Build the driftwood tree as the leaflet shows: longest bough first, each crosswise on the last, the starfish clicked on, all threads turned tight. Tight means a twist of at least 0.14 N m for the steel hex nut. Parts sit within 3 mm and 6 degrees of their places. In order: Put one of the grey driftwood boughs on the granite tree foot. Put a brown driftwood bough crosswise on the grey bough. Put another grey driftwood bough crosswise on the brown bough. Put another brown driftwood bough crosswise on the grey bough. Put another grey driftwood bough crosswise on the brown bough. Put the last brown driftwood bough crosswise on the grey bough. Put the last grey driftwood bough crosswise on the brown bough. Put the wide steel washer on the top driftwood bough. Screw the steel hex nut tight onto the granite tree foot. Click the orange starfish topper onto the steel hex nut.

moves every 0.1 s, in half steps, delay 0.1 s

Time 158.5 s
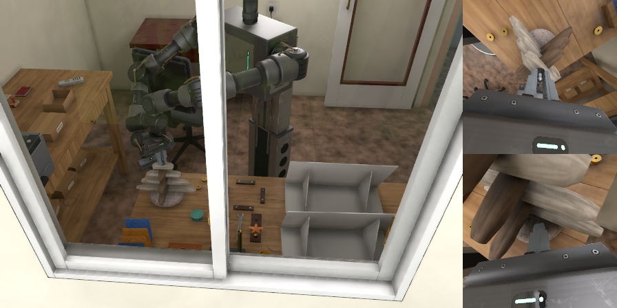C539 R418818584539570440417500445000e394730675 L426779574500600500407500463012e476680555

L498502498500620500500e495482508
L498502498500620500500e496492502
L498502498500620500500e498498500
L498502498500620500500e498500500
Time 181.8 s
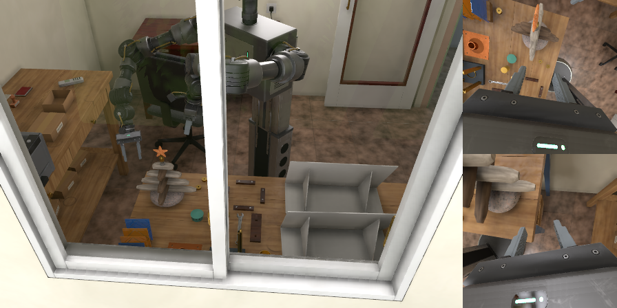C539 R386802606514584447403500474054e382712696 L456740580478597502508500600054e501653530

hold
hold
hold
hold
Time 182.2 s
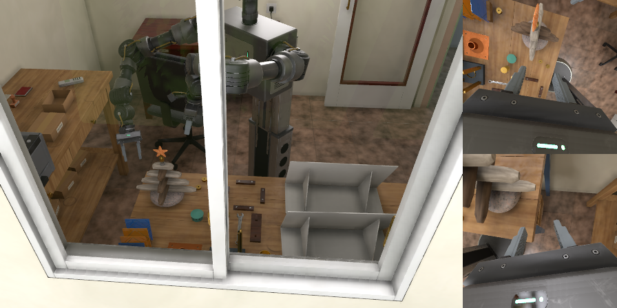C539 R386802606514584447403500474054e382712696 L456740580478597502508500600054e501653530

hold
hold
hold
hold
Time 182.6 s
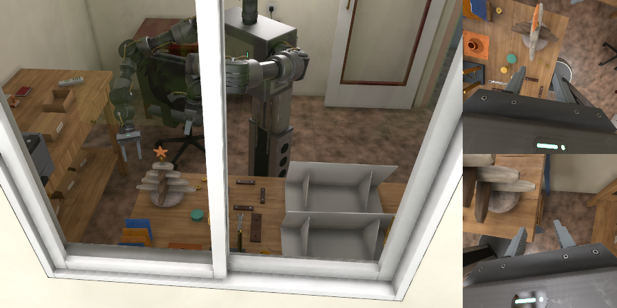C539 R386802606514584447403500474054e382712696 L456740580478597502508500600054e501653530

done
